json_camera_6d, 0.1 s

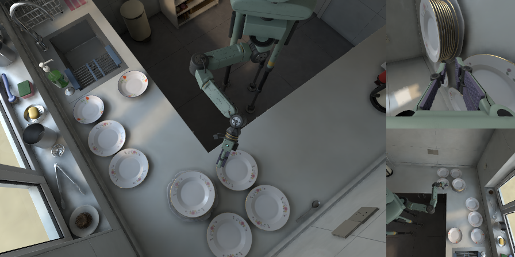R 142 183 1126, -32 90 30, 34 -19 92, 19. Base. Camera 2053, -5 -32 -95
{"arm": {"position": [0.142, 0.183, 1.126], "rotation": [-0.884, -0.397, 0.246, 0.341, -0.191, 0.920], "gripper": 0.019}, "base": [0.000, 0.000, 0.000]}

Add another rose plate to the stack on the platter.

{"arm": {"position": [0.151, 0.165, 1.137], "rotation": [-0.942, -0.261, 0.211, 0.257, -0.156, 0.954], "gripper": 0.019}, "base": [0.000, 0.000, 0.000]}
